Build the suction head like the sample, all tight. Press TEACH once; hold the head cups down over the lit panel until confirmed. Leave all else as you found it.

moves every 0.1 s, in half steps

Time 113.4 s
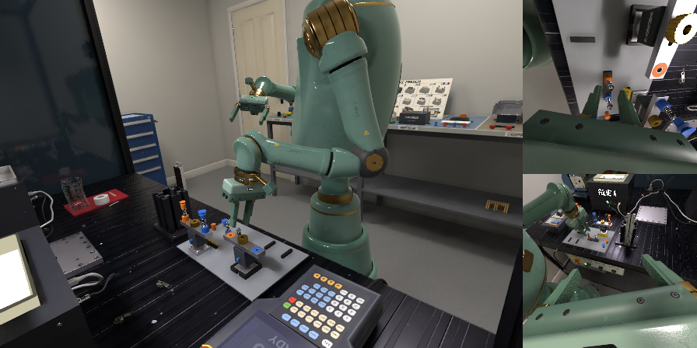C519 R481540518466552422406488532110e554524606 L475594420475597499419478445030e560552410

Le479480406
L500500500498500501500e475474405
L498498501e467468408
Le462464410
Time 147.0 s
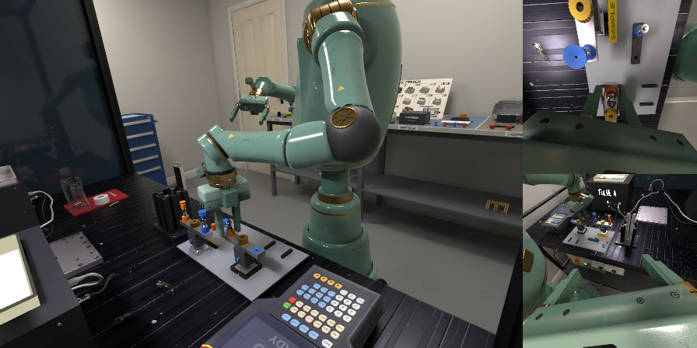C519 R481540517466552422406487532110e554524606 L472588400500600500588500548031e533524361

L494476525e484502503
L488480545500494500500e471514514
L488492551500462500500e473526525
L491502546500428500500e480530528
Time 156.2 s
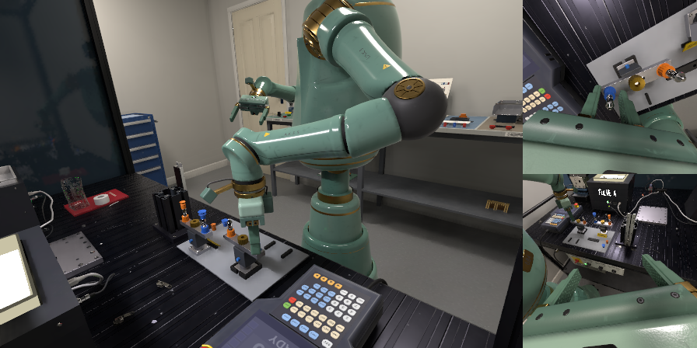C519 R481540517466552422406488532110e554524606 L488588382500600500497500600030e554515356

hold
L501500502500492500500
L501500502500450500500e505512509
L500500500500404500500
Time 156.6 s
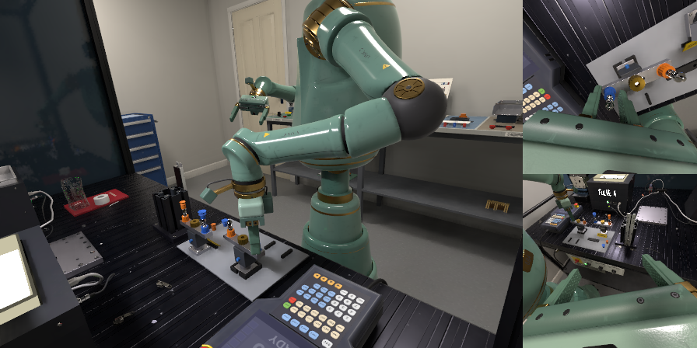C519 R481540517466552422406487532110e554524606 L488588382500600500486500599030e554516357

L502500499500380500500e510522516
L502498499500376500500e510524518
L500498500500376500500
L500500500499376498500e506522517
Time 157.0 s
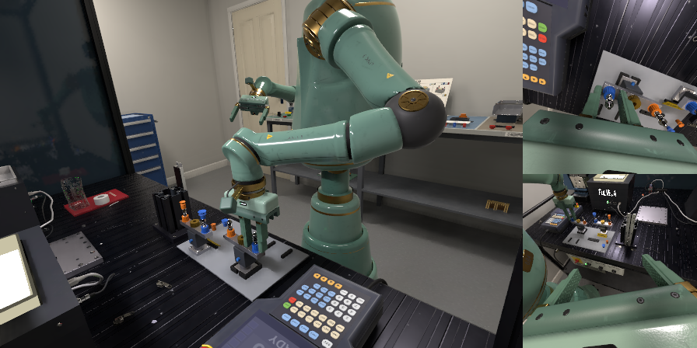C519 R481540517466552422406488532110e554524606 L488588382500600500415500553030e556520360

L500500500499376498500
L500500500498376501500e509522518
L500500500498376501500e509524520
L503500501500376500500
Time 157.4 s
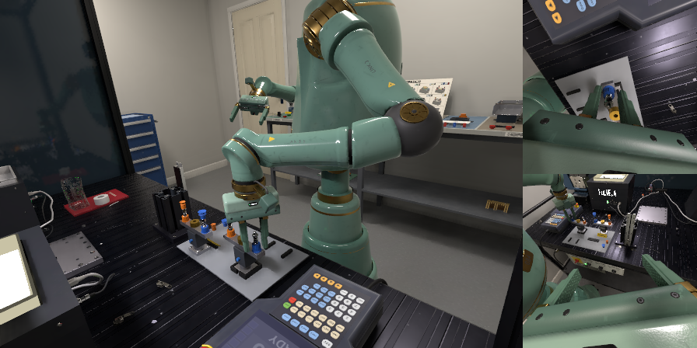C519 R481540517466552422406488532110e554524606 L488588382500600500406500467030e558525364

L501498502500376500500e505520520
L500498500499376498500
L500500500500376500500e504522522
L502500499498376501500
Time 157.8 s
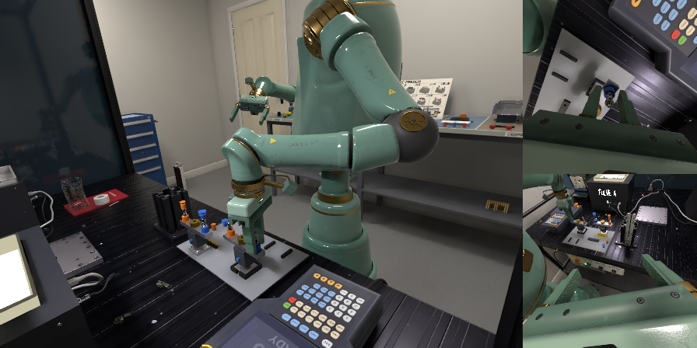C519 R481540517466552422406487532110e554524606 L488588382500600500456500410030e559529368

L502500499498376501500e504524524
L500500500500376500500
L501500502500376500500e502522525
L500498500500376500500
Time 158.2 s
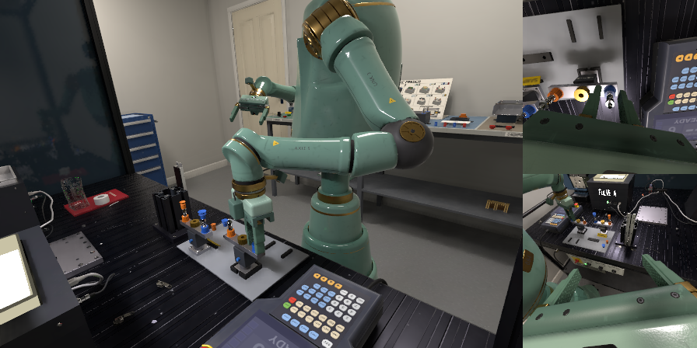C519 R481540517466552422406487532110e554524606 L488588382500600500553500415030e560533372

L500498500500376500500e500522525
L500500500500376500500
L501500502500376500500e500522530
L501500502498384501470
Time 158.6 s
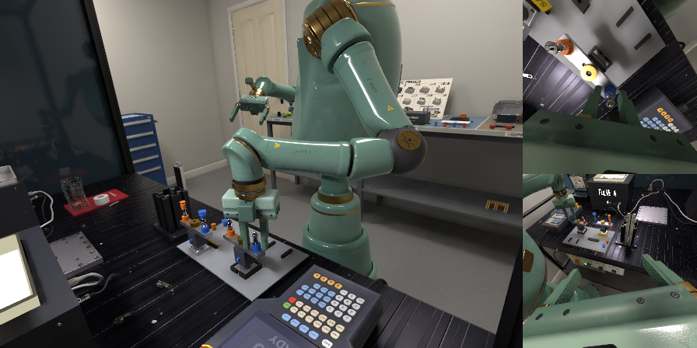C519 R481540517466552422406487532110e554524606 L488588382500600500599500488030e561538378

L502500499497424499500
hold
hold
L500500500500500500500
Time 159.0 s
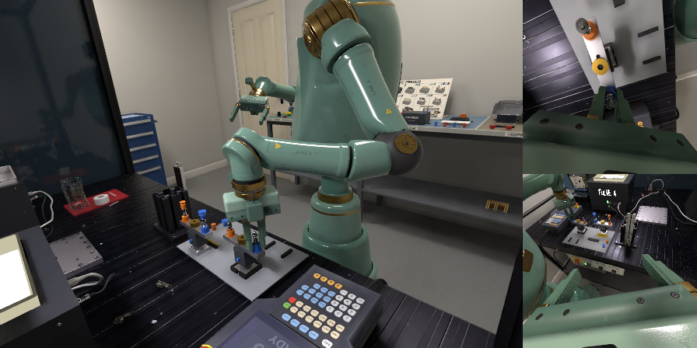C519 R481540517466552422406488532110e554524606 L488588382500600500598500521018e560539380

hold
hold
L500500500500548500500e499496492
L500500500502594499500
L500500500502616499500e500482475
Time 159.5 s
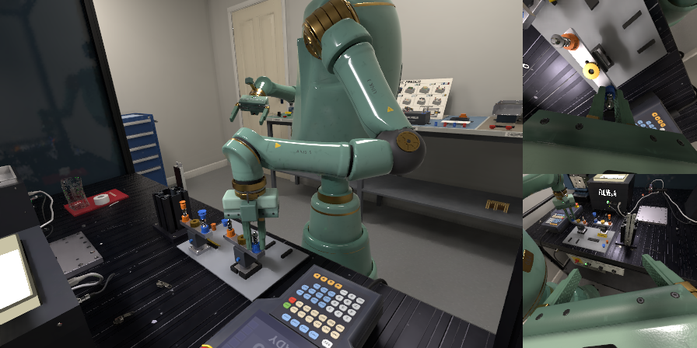C519 R482540517466552422406487532110e554524606 L488588382500600500598500479018e560538378

L500500500502618499500
L500500500500618500500e498480477
L500500500500618500500
L500500500500618500500e497482480
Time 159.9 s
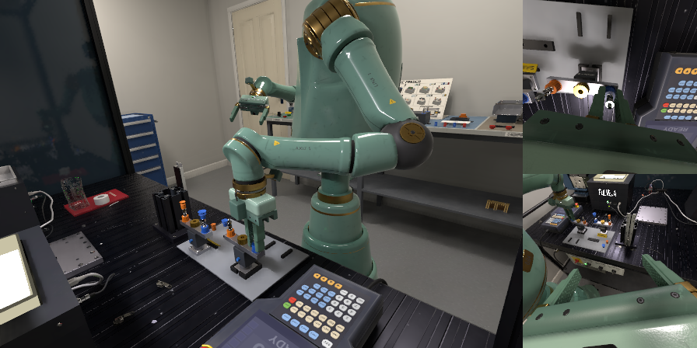C519 R482540517466552422406487532110e554524606 L488588382500600500558500418018e560533373

L499500498499618498500
L499500498499616498500e493482481
L499500498499616498500
L500500500500618500500e493482481
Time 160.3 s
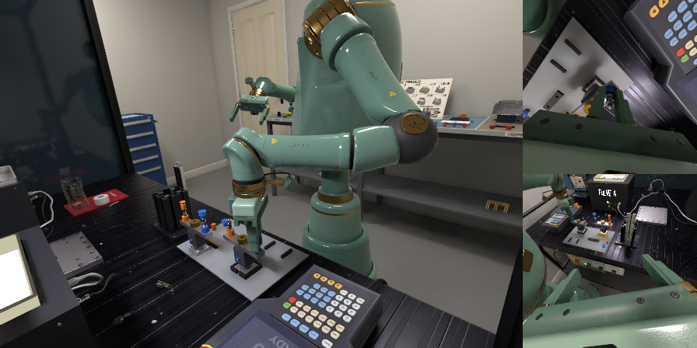C519 R482540517466552422406487532110e554524606 L488588382500600500477500403018e560529368

L500500500500618500500
L500500500500618500500e494484483
L498500501499618498500
L498500501499618498500e490484484
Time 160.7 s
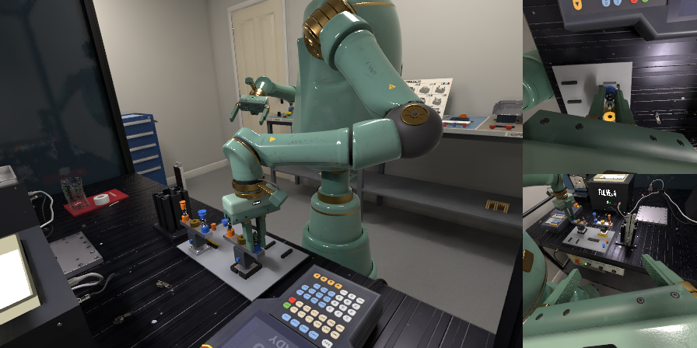C519 R482540517466552422406487532110e554524606 L488588382500600500407500463018e558525364

L499500498500618500500
L499500498502618499500e495482485
L499500498500618500500
L500500500500618500500
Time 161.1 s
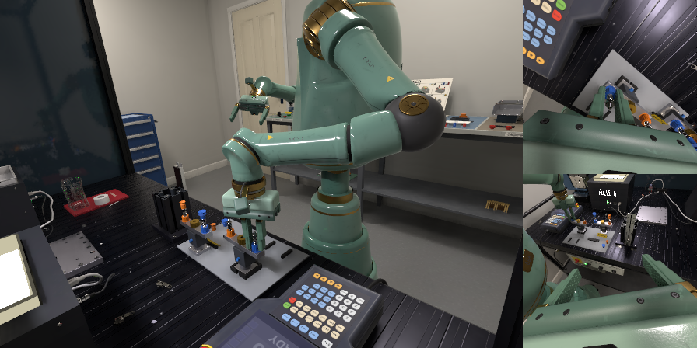C519 R482540517466552422406487532110e554524606 L488588382500600500411500545018e557521361

L500500500500618500500e490480484
L500500500500618500500
L499500498500616500500e492482488
L497498499500616500500
